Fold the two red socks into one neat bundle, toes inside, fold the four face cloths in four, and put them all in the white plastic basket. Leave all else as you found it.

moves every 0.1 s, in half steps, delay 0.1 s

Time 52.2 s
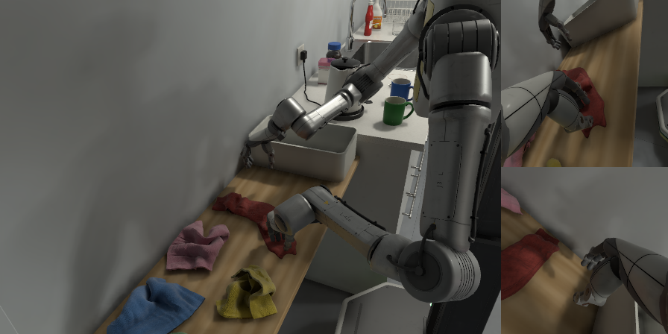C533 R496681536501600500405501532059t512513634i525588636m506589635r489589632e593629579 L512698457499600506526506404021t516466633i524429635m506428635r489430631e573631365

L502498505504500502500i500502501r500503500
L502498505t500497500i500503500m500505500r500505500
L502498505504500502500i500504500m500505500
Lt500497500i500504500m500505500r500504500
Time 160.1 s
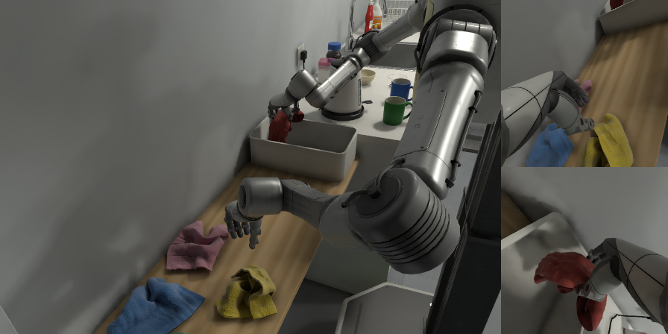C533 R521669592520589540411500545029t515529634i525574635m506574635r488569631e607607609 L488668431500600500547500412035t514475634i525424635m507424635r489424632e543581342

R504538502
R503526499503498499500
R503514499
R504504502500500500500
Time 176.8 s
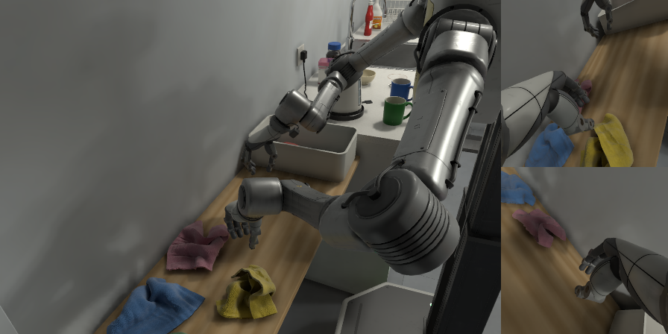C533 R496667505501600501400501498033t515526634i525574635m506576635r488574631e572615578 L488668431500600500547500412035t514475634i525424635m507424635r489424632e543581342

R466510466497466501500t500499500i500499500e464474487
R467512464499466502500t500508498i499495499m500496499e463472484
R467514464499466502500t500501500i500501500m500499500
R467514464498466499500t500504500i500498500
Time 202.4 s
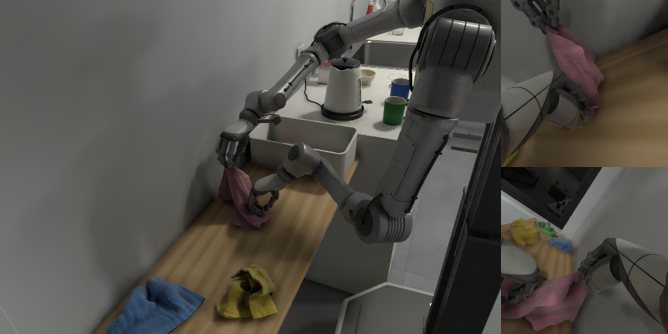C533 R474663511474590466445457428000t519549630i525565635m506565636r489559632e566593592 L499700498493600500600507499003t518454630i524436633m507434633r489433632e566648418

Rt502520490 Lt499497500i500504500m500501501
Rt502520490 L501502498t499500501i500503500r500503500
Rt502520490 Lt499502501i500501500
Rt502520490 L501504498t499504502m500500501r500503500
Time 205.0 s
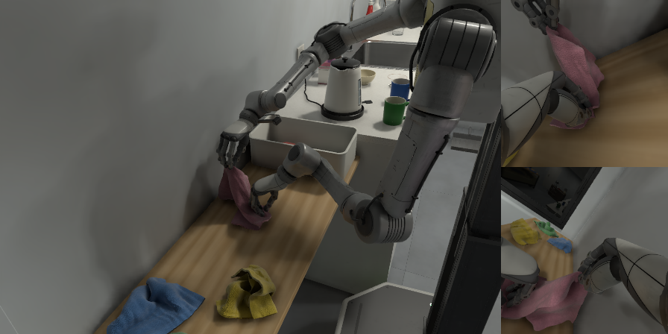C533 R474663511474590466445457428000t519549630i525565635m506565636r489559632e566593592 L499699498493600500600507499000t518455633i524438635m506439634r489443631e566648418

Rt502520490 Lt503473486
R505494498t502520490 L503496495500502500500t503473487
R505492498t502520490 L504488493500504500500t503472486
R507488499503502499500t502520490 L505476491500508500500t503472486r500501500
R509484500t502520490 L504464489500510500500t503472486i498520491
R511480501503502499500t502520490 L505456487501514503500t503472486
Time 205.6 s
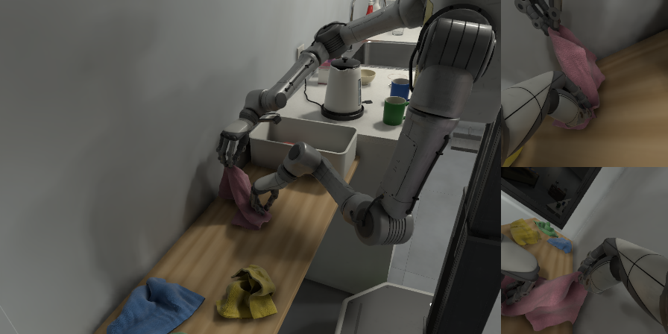C533 R475662512474591467444458428000t519549630i525565635m506565636r489559632e568594594 L499696497493600500600507495000t518455633i523438636m506440634r489444631e566648415

R511478501503502499500t502520490 L503454486501516503500t503472486
R512478502504504497500t502520490 L504456484501520503500t503472486
R510476503t502520490 L502456483501522503500t503472486e477486455
R511476504502504496500t502520490 L502458483501526503500t503472486e472484451
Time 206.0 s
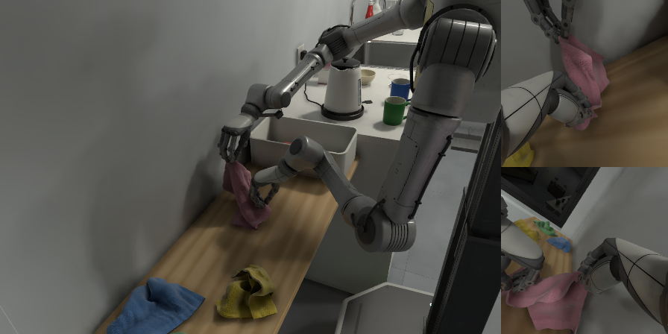C533 R477658513475592470442461428000t519549630i525565635m506565636r489559632e572597595 L499687494491600502598509482000t518455633i524438636m506440634r489444631e564646406

R511472504504504497500t502520490 L501460482501528503500t503472486e471480450
R514474503504504497500t502520490 L502460480501528503500t503472486e472478448
R514474503504504497500t502520490 L502458480503528504500t503472486e470474447
R514474503504504497500t502520490 L502460480503528504500t503472486
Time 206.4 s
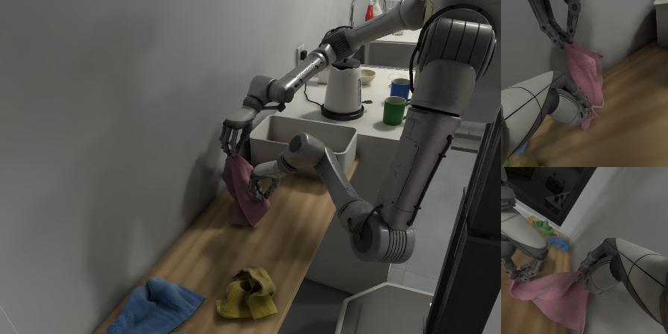C533 R479653514476593472439464429000t519549630i525565635m506565636r489559632e575598597 L499679491489599504592512463000t518455633i523438636m506440634r489444631e558642395

R516472504504504497500t502520490 L502460480501528503500t503472486
R517472502502506496500t502520490 L500458479501528503500t503472486m500508497
R519476503502506496500t502520490 L500456479502528501500t503472486
R519474503504506497500t502520490 L500454479502526501500t503472486
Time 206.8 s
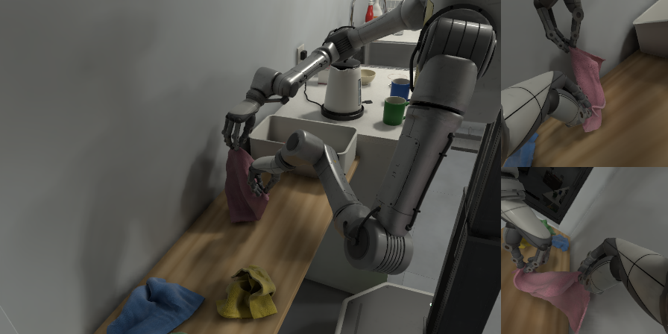C533 R481647515477594475436466431000t519549630i525565635m506565636r489559632e578599599 L499670487488599508583514445000t518455633i523438636m506440634r489444631e552635384

R521474503504506497500t502520490 L500454479502526501500t503472486i498521491
R524474502504508497500t502521490 L499454477502526501500t503472486
R526474503502508496500t502521490 L499452477502526501500t503472486
R527474501502510496500t502521489 L498452478502524501500t503472486
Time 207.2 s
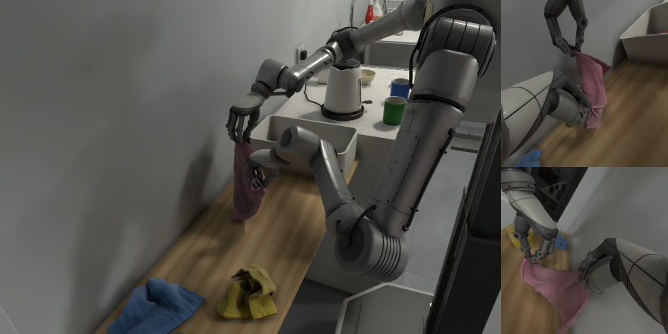C533 R486642516478595479432470434000t519549630i525565635m506565636r489559632e581600601 L499661482489599511571515431000t518455633i524438636m506440634r489444631e545625373

R530476500502510496500t502521489i497480492 L498452478502524501500t503472486e458434452
R532478499504510497500t502521489 L496452477502524501500t503472486
R532476499504510497500t502521489 L495454479502526501500t503472486
R532478499505510496500t502521489 L496454482501524498500t503472486
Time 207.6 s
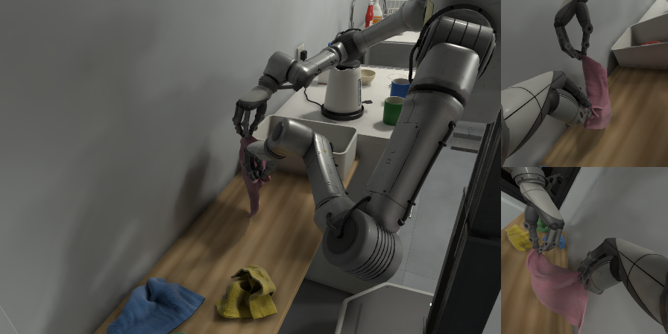C533 R491637516479596482426472438000t519549631i526565635m506565636r489559632e584602602 L498651478490599514557517420000t518455633i524438636m506441634r489444631e537611364

R535482499503510495500t502521489 L497456485501524498500t503472486
R539482496503512495500t502521489m500488495 L494456485500524500500t503472486
R542484494503514495500t502521489 L493458487500524500500t503472486
R546484491505514496500t502521489r500499500 L491458491500522500500t503472486
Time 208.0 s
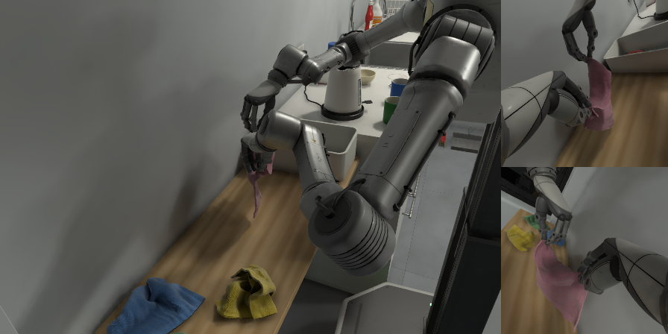C533 R499634516481597486420476444000t519549631i526565635m506565636r489559632e587605602 L496642474493599515542517411000t518455633i524438636m506441634r489444631e530596358

R549486490505516496500t502521489 L489458492500522500500t503472486
R549486490503516495500t502521489 L489462492500520500500t503472486
R546490491503514495500t502522489 L489466494500518500500t503472486
R536492492503510495500t502522489 L493472496501514498500t503472486
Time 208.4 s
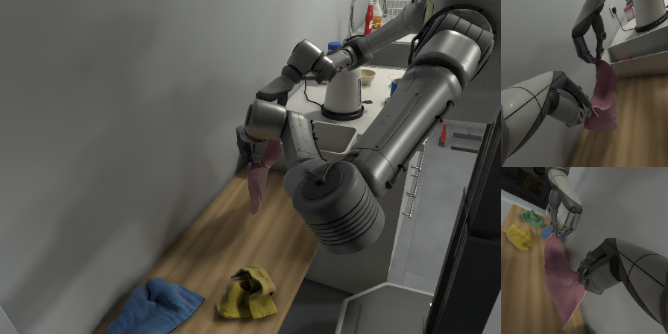C533 R508631514483598491414480453000t519549631i526565635m507565636r489559632e589609600 L494634472495599516528517406000t518455633i524438636m506441634r489444631e525581355

R528494495502508496500t502522489i496480492 L495480497501510498500t503472486
R518496496t502522489 L498488499500506500500t503472486
R509498500501502498500t502522489 Lt503472486
Rt502522489 Lt503472486
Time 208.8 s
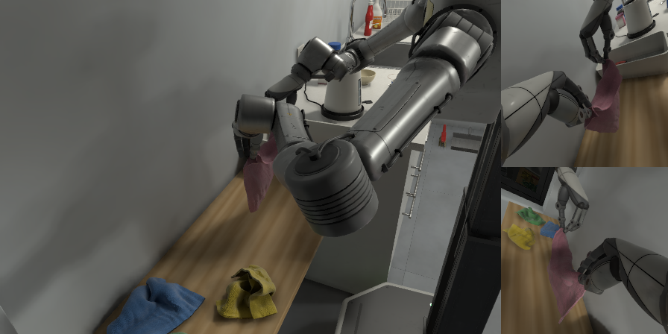C533 R513630512484598492411482457000t519549631i525565636m507565636r489558632e589610599 L492631472496598517522517404000t518455633i524438636m506441634r489444631e523576355

Rt502522489r500499500 Lt503472486
Rt502522489 Lt503472486m500508496
Rt502522489 Lt503472486
Rt502522489 Lt503472486
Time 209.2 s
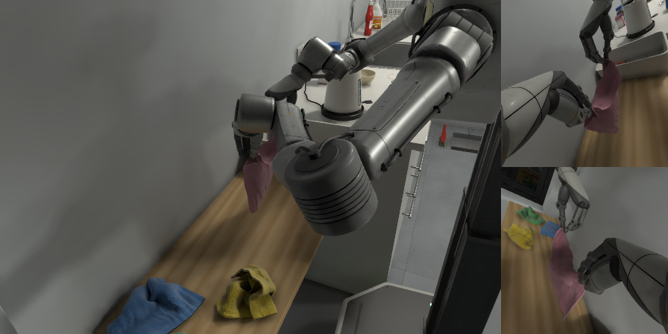C533 R513630513485599493411483457000t519549631i525565636m507565636r489558632e589610599 L492631472496598517522517404000t518455633i524438636m506441634r489444631e523576355

R503500504t502522489 L507498504t503472486
Rt502522489 Lt503472486
Rt502522489 Lt503472486
Rt502522489 Lt503472486
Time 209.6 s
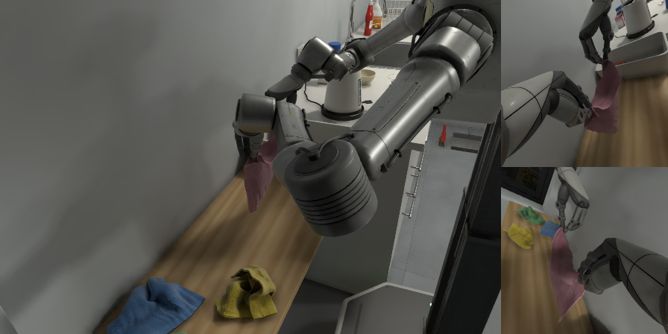C533 R513631513485599493411483457000t519549631i525565636m507565636r489557632e589610599 L493631472496598517522517404000t518455633i524438636m507441634r489444631e523577355

Rt502522489 Lt503472486
Rt502522489 Lt503472486
Rt502522489 Lt503472486
Rt502522489 Lt503472486
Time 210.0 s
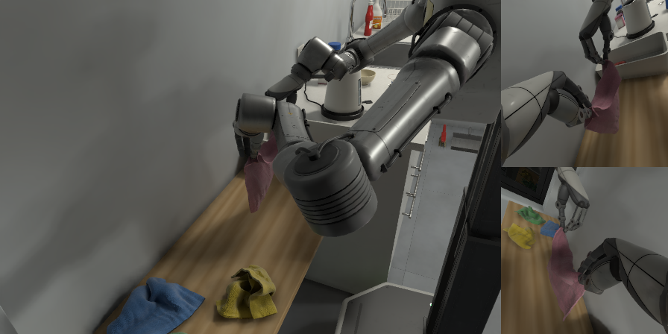C533 R513631513485599493411483457000t519549631i525565636m507565636r489557632e589610599 L493631472496598517522517404000t518455633i524438636m507441634r489444631e523577355

Rt502522489 Lt503472486
Rt502522489 Lt503472486
Rt502522489 Lt503472486
Rt502522489 Lt503472486
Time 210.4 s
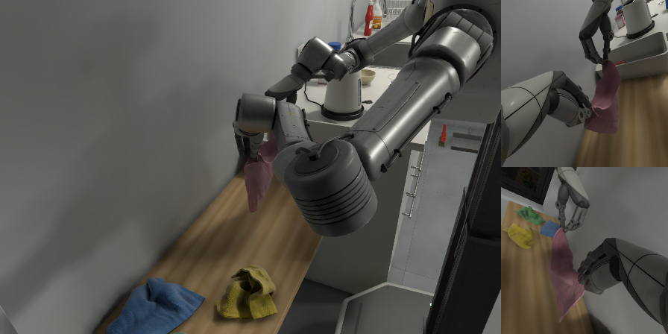C533 R513631513485599493411483457000t519549631i525565636m507565636r489557632e589610599 L493631472496598517522517404000t518455633i524438636m507441634r489444631e523577355

Rt502522489 Lt503472486
Rt502522489 Lt503472486
Rt502522489 Lt503472486
Rt502522489 Lt503472486
Rt502521490i497481492m499489495r500501500 Lt503472486
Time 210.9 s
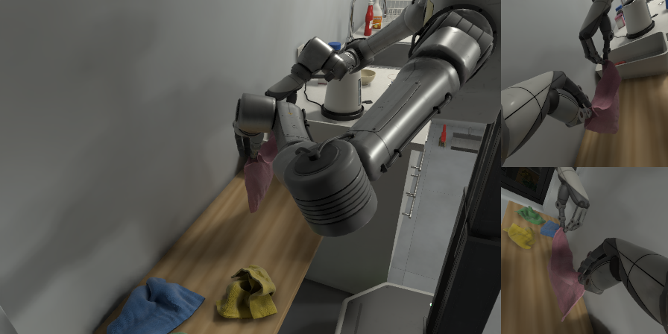C533 R513631513485599493411483457000t519549631i525565636m507565636r489557632e589610599 L493631472496598517522517404000t518455633i524438636m507441634r489444631e523577355

Rt500508496i498489496m500495497r499506500 Lt503472486
Rt497489502i500503499m500505499r499514500 Lt503472486
Rt496478504i501510500m500510500r500512500 Lt503472486
Rt496476504i501511500m500511500r500509499 Lt503472486
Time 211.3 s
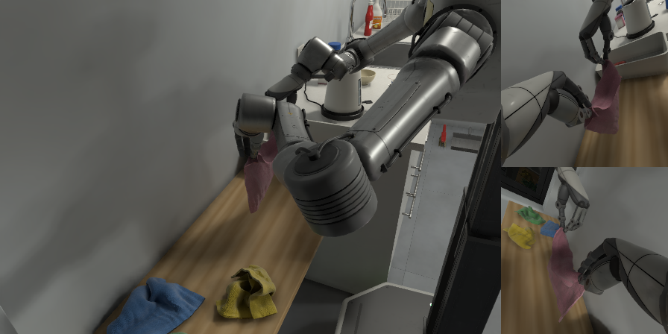C533 R513631513485599493411483457005t518544631i524565635m507567635r488567632e589610599 L493631472496598517522517404000t518455633i524438636m507441634r489444631e523577355

Rt497484502r500507500 Lt503472486
Rt499495500i500503500m500502500r500505500 Lt503472486
Lt503472486
Rt500501500i500499500 Lt503472486
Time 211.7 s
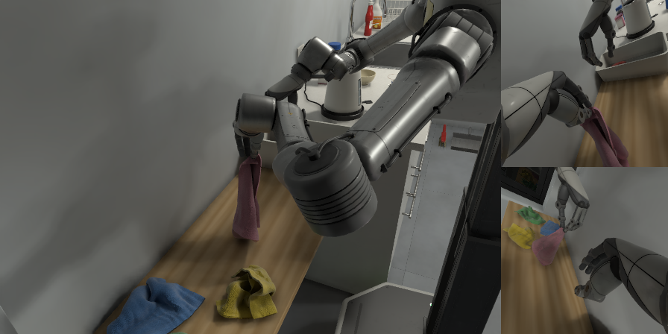C533 R513631513485599493411483457035t514525634i525576635m507576635r489575631e589610599 L493631472496598517522517404000t518455633i525438636m507441634r489444631e523577355

Lt503472486
Lt503472486
Lt503472486
Lt503472486
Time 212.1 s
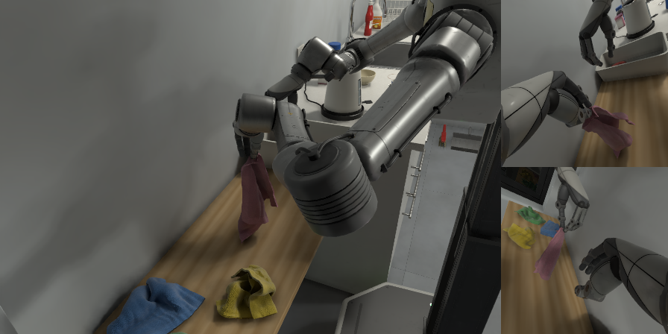C533 R513631513485599493411483457033t514526634i525575635m507575635r489576632e589610599 L493631472496598517522517404000t518455633i525438636m507441634r489444631e523577355

R507498504 Lt503472486
R511498506 Lt503472486
R517498511 Lt503472486
R521500516 Lt503472486
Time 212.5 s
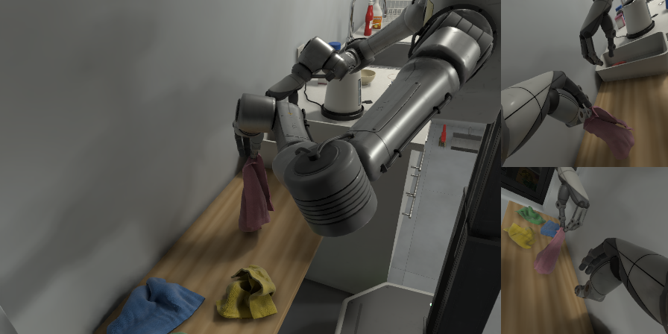C533 R514630514485599493411483457033t514526634i525575635m507575635r489576632e591610600 L493631472496598517522517404000t518455633i525438636m507441634r489444631e523577355

R524500518e519490520 Lt503472486
R524498518e521490520 Lt503472486
R523498517 Lt503472486
R521498516 Lt503472486
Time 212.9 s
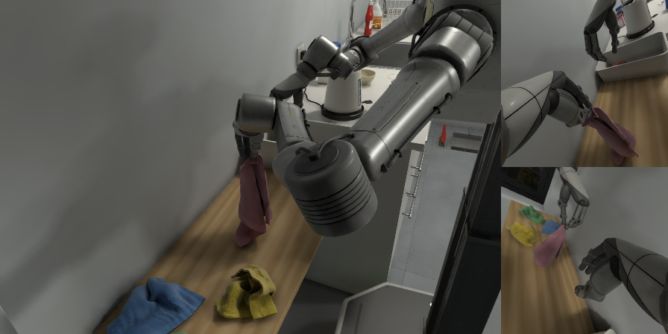C533 R518631517485599493411483457033t514526634i525575635m507575635r489576632e596609604 L493631472496598517522517404000t518455633i525438636m507441634r489444631e523577355

R517498511 Lt503472486
R511498506 Lt503472486
R505500503 Lt503472486
R504500502 Lt503472486
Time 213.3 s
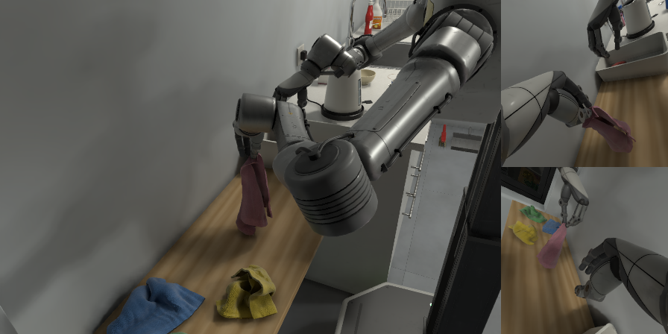C533 R520630519485599493411483457033t514526634i525575635m507575635r489576632e598608605 L493631472496598517522517404000t518455633i525438636m507441634r489444631e523577355

Lt503472486
Lt503472486
Lt503472486
Lt503472486
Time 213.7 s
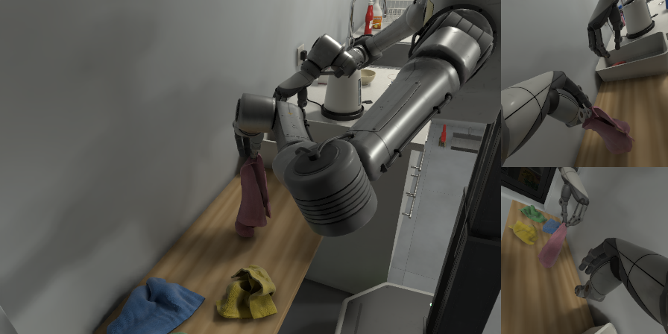C533 R520631519485599493411483457033t514526634i525575635m507575635r489576632e598608605 L493631472496598517522517404000t518455633i525438636m507441634r489444631e523577355

Lt503472486
Lt503472486
Lt503472486
Lt503472486
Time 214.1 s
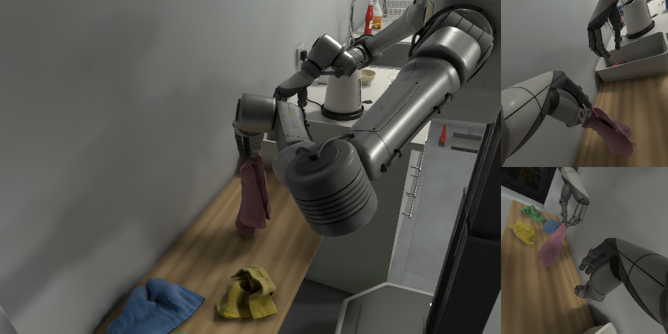C533 R520631519485599493411483457033t514526634i525575635m507575635r489576632e598608605 L493631472496598517522517404000t518455633i525438636m507441634r489444631e523577355

Lt503472486
Lt503472486
Lt503472486
Lt503472486
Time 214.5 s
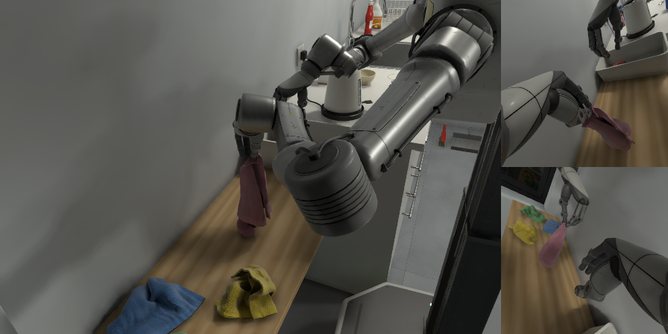C533 R520631519485599493411483457033t514526634i525575635m507575635r489576632e598608605 L493631472496598517522517404000t518455633i525438636m507441634r489444631e523577355

Lt503472486
Lt503472486
Lt503472486
Lt503472486
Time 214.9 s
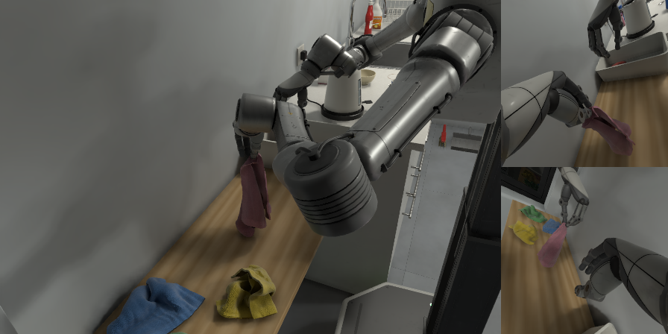C533 R520631519485599493411483457033t514526634i525575635m507575635r489576632e598608605 L493631472496598517522517404000t518455633i525438636m507441634r489444631e523577355

Lt503472486
Lt503472486
Lt503472486
Lt503472486
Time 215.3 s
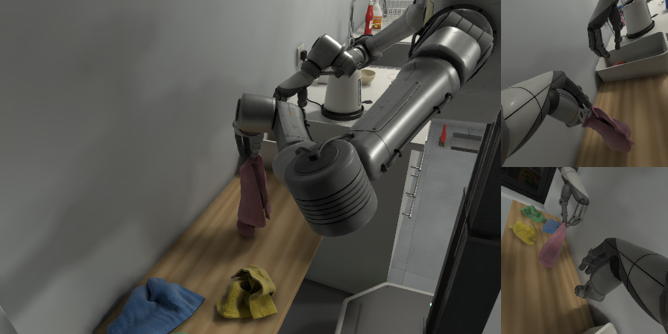C533 R520631519485599493411483457033t514526634i525575635m507575635r489576632e598608605 L493631472496598517522517404000t518455633i525438636m507441634r489444631e523577355

Lt503472486
Lt503472486
Lt503472486
Lt503472486
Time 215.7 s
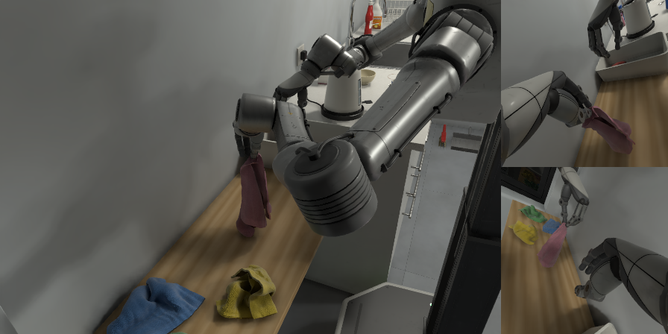C533 R520631519485599493411483457033t514526634i525575635m507575635r489576632e598608605 L493631472496598517522517404000t518455633i525438636m507441634r489444631e523577355

Lt503472486
Lt503472486
Lt503472486
Lt503472486
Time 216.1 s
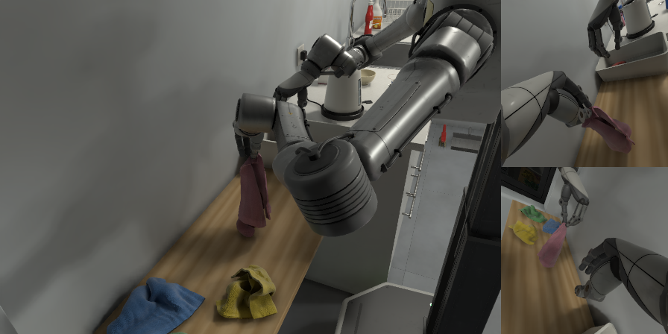C533 R520631519485599493411483457033t514526634i525575635m507575635r489576632e598608605 L493631472496598517522517404000t518455633i525438636m507441634r489444631e523577355

Lt503472486
Lt503472486
Lt503472486
R503502499t500501500 L503502499t503472486
R505506498500502500500 L501508498500496500500t503472486
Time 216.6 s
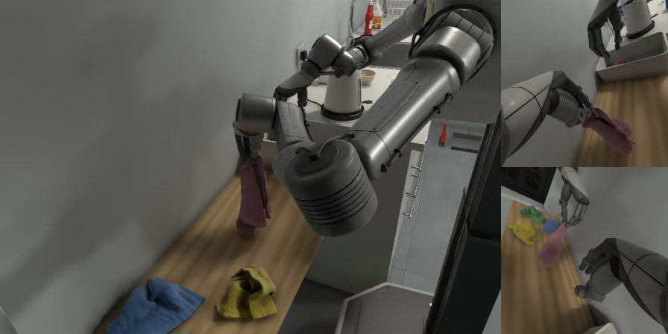C533 R520631519485599493411483457033t514526634i525575635m507575635r489576632e598609605 L493631472496599517522517404000t518455633i525438636m507441634r489444631e523577355

R506514497 L500516496500494500500t503472486
R507522492501504498500 L498524495500490500500t503472486
R508528490501504498500 L496530491500488500500t503472486
R507530488501506498500 L492532489499486502500t503472486
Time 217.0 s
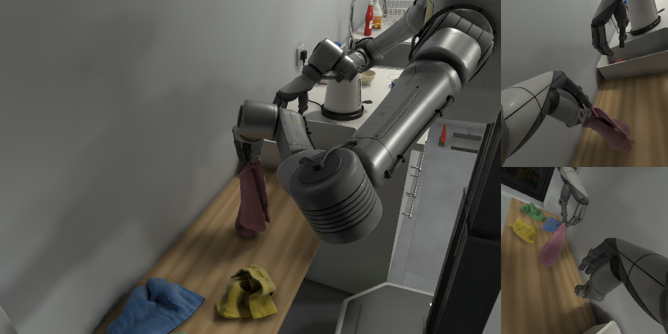C533 R521635518486599493410484460032t515527634i525575635m507575635r489576632e599612602 L492636471496599517528517406000t518455633i525438636m507441634r489444631e525582355

R507532488501506498500 L493534487499486502500t503472486
R508532486501506498500 L493534487499488502500t503472486
R506532485501504498500 L492532486500488500500t503472486
R507532483501504498500 L490532485500490500500t503472486
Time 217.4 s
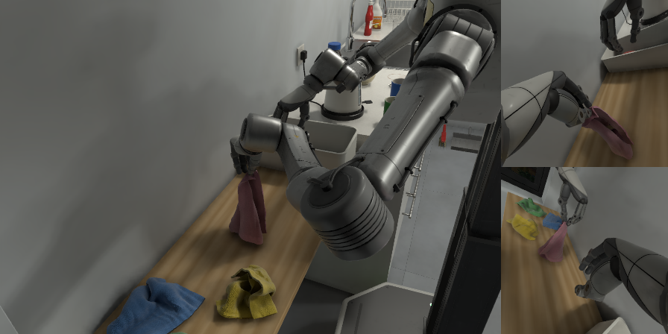C533 R522642515487599495408486463032t515527634i525575635m507575635r489576632e600618598 L489644468494599516537517409000t518455633i525438636m507440634r489444631e530589354

R506532481501504498500 L489532483501490503500t503472486
R506532481501504498500 L490530481501490503500t503472486
R505530478501504498500 L490528481502492501500t503472486
R506530476501504498500 L488528480502492501500t503472486
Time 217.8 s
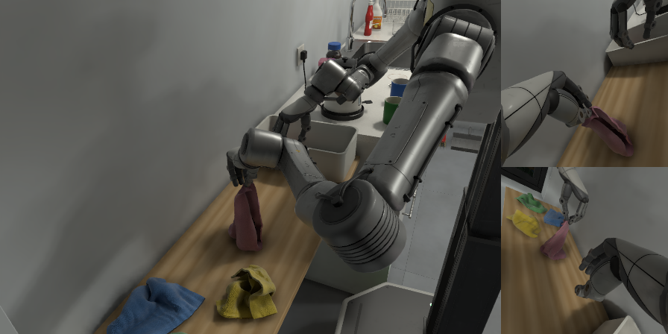C533 R523649510489599496407488466032t515527634i525575635m507575635r489576632e601623592 L486650464492598516543518411000t518455633i525438636m507440634r489444631e534593353

R505530475501504498500 L486528479503492504500t503472486
R504530477501504498500e496518475 L486526479503494504500t503472486
R503530474501504498500e496518475 L487526477502494501500t503472486
R503528474500506500500e498518471 L486524476502494501500t503472486
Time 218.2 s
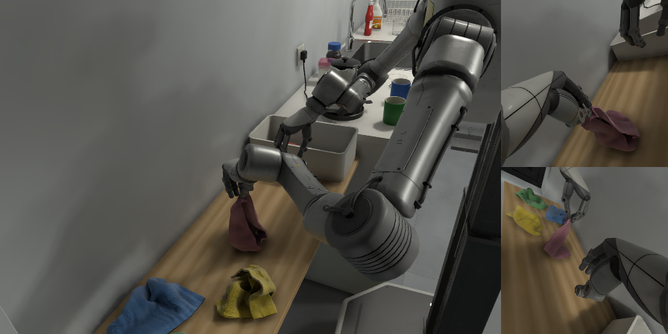C533 R523656505490599497406489469032t515527634i525575635m507575635r489576632e600628586 L483657459491598518547520414000t518455633i525438636m507440634r489444631e538596352

R503530474500506500500e500520470 L486522479501494503500t503472486
R502528476500504500500e500520470 L487520477501496503500t503472486
R502528476501504498500e498520470 L487520477502496501500t503472486
R501528473500504500500e499518468 L486520476502496501500t503472486
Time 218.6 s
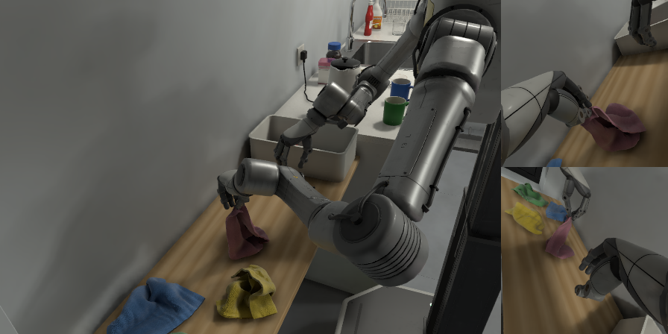C533 R523662499491600497404490472032t515527634i525575635m507575635r489576632e600632580 L479661454489598519549522416000t518455633i525438636m507440634r489444631e541597350

R501528473500506500500 L486520476502496501500t503472486
R501526473500506500500 L487518477501496503500t503472486
R500524475500506500500 L487516477501496503500t503472486
R499524477500504500500 L488512480t503472486
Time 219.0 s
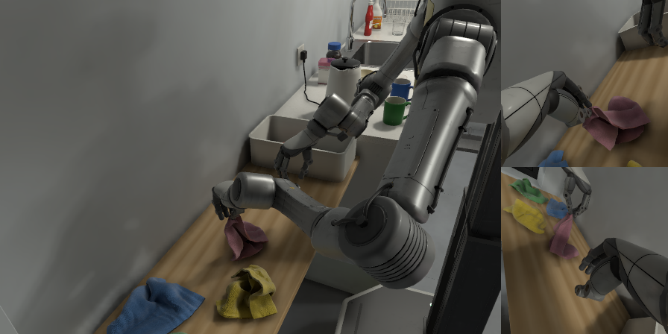C533 R522668494491600498403491476032t515527634i525575635m507575635r489576632e601636573 L476666449488597519552523417000t518455633i525438636m507440634r489444631e543598350

R500520479500504500500 L490510481502498501500t503472486
R499514486 L493506487t503472486
R500506491500502500500 L498504492t503472486
Lt503472486
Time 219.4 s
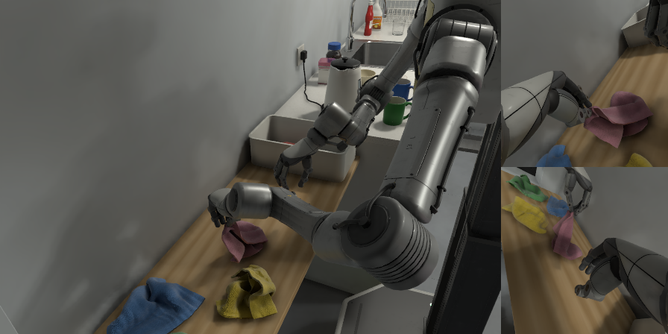C533 R522672490491600498403491478032t515527634i525575635m507575635r489576632e601638569 L474668446487597520552524418000t518455633i525438636m507440634r489444631e543597349

L502498501t503472486
Lt503472486
Lt503472486
Lt503472486
R503500499 Lt503472486
R500500496497504505500 Lt503472486
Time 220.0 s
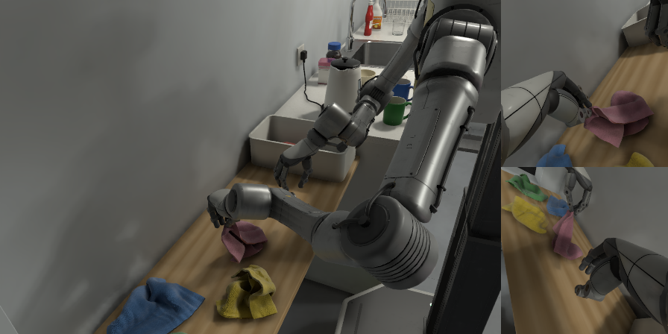C533 R522672490491600499403491478032t515527634i525575635m507575635r489576632e601638568 L474668446487597520552524418000t518455633i525438636m507440634r489444631e543597349

R499502490495506509500 Lt503472486
R497504485492510514500 Lt503472486
R494506478489514519500 Lt503472486
R491510475487518523500e534524464 Lt503472486
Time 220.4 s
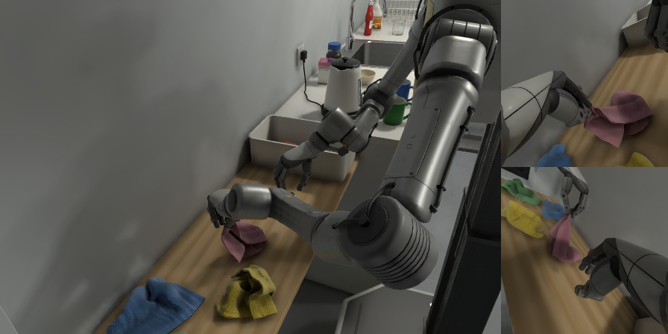C533 R520673487482598494403481486032t515527634i525575635m507575635r489576632e605641564 L474668446487597520552524418000t518455633i525438636m507440634r489444631e543597349

R489514474487518523500 Lt503472486
R489514474487516523500 Lt503472486
R489516474488516521500 Lt503472486
R489516474488516521500 Lt503472486
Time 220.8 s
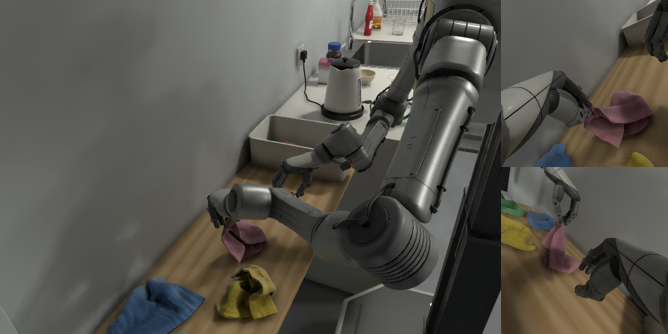C533 R516676481466593490406466500032t515527634i525575635m507575635r489576632e612646555 L474668446487597520552524418000t518455633i525438636m507440634r489444631e543597349

R489516474489514519500 Lt503472486
R488516475490512518500 Lt503472486
R488516475491512516500 Lt503472486
R488518475492510514500 Lt503472486
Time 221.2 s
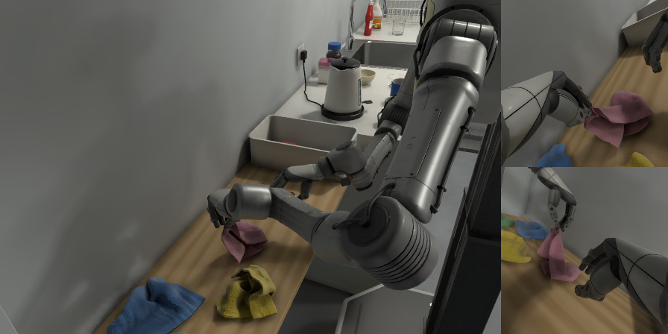C533 R513679475453588487412455512032t515527634i525575635m507575635r489576632e616649545 L474668446487597520552524418000t518455633i525438636m507440634r489444631e543597349

R487518477493508512500e490502469 Lt503472486
R487518477495506509500 Lt503472486
R486518479496504507500 Lt503472486
R486518479 Lt503472486
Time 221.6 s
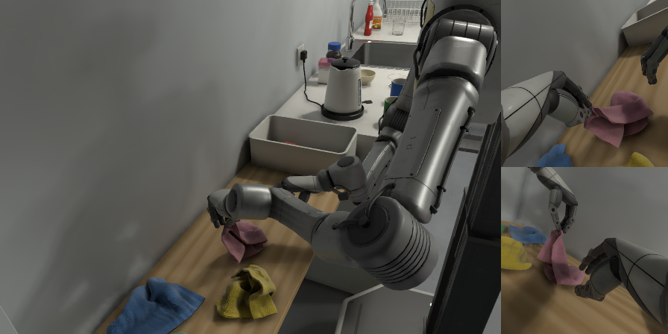C533 R509683470447584487416449517032t515527634i525575635m507575635r489576632e614649539 L474668446487597520552524418000t518455633i525438636m507440634r489444631e543597349

R486520481499502502500 Lt503472486
R486520479 Lt503472486
R486522479 Lt503472486
R486524479 Lt503472486
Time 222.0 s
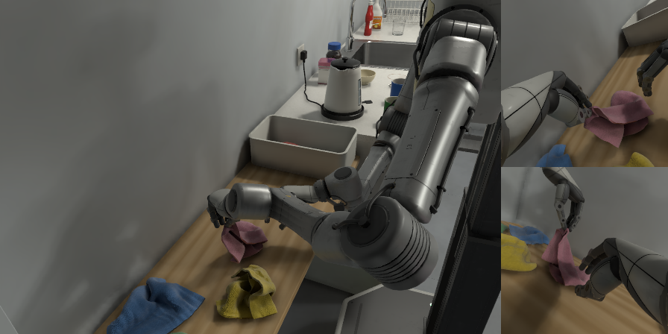C533 R506688465446583487416448519032t515527634i525575635m507575635r489576632e611648534 L474668446487597520552524418000t518455633i525438636m507440634r489444631e543597349

R488526480e462490486 Lt503472486
R487526482e451486494 Lt503472486
R484524487e450482495 Lt503472486
R482522490e453482495 Lt503472486
